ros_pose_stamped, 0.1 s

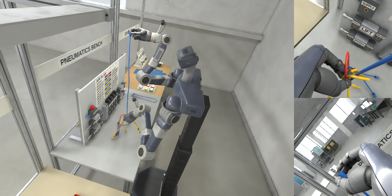R 444 -44 1809, 61 79 -1, 79 -61 7, 9, tips 15 35 124, 23 59 125, 6 59 125, -10 43 56, -22 42 51. L 399 6 1157, 25 -64 -73, -68 -65 34, 2, tips 15 -33 125, 26 -46 124, 6 -55 125, -10 -43 56, -22 -42 51. Base. Camera 125 981 2047, 12 -82 -55, -96 -24 14
right_pose: {position: {x: 0.4444, y: -0.0441, z: 1.8093}, orientation: {x: -0.625, y: -0.335, z: -0.644, w: 0.286}}
right_gripper: {position: 0.0092}
right_thumb: {thumb_x: 0.0145, thumb_y: 0.0348, thumb_z: 0.1242}
right_index: {index_x: 0.0232, index_y: 0.0594, index_z: 0.1250}
right_middle: {middle_x: 0.0063, middle_y: 0.0586, middle_z: 0.1248}
right_ring: {ring_x: -0.0100, ring_y: 0.0429, ring_z: 0.0557}
right_little: {little_x: -0.0219, little_y: 0.0422, little_z: 0.0507}
left_pose: {position: {x: 0.3991, y: 0.0056, z: 1.1572}, orientation: {x: 0.875, y: -0.311, z: 0.242, w: 0.280}}
left_gripper: {position: 0.0020}
left_thumb: {thumb_x: 0.0153, thumb_y: -0.0333, thumb_z: 0.1245}
left_index: {index_x: 0.0256, index_y: -0.0460, index_z: 0.1243}
left_middle: {middle_x: 0.0056, middle_y: -0.0546, middle_z: 0.1250}
left_ring: {ring_x: -0.0100, ring_y: -0.0431, ring_z: 0.0559}
left_little: {little_x: -0.0218, little_y: -0.0415, little_z: 0.0510}
base: {forward: 0.0000, left: 0.0000, turn_left: 0.000}

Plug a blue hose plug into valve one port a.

right_pose: {position: {x: 0.4445, y: -0.0443, z: 1.8100}, orientation: {x: -0.625, y: -0.335, z: -0.645, w: 0.286}}
right_gripper: {position: 0.0000}
right_thumb: {thumb_x: 0.0174, thumb_y: 0.0596, thumb_z: 0.1143}
right_index: {index_x: 0.0217, index_y: 0.0492, index_z: 0.1215}
right_middle: {middle_x: 0.0055, middle_y: 0.0472, middle_z: 0.1193}
right_ring: {ring_x: -0.0101, ring_y: 0.0431, ring_z: 0.0556}
right_little: {little_x: -0.0213, little_y: 0.0414, little_z: 0.0511}
left_pose: {position: {x: 0.3911, y: 0.0210, z: 1.1503}, orientation: {x: 0.867, y: -0.313, z: 0.254, w: 0.292}}
left_gripper: {position: 0.0000}
left_thumb: {thumb_x: 0.0184, thumb_y: -0.0610, thumb_z: 0.1135}
left_index: {index_x: 0.0198, index_y: -0.0357, index_z: 0.1201}
left_middle: {middle_x: 0.0054, middle_y: -0.0425, middle_z: 0.1192}
left_ring: {ring_x: -0.0101, ring_y: -0.0434, ring_z: 0.0558}
left_little: {little_x: -0.0214, little_y: -0.0415, little_z: 0.0511}
base: {forward: -0.0001, left: -0.0002, turn_left: 0.000}
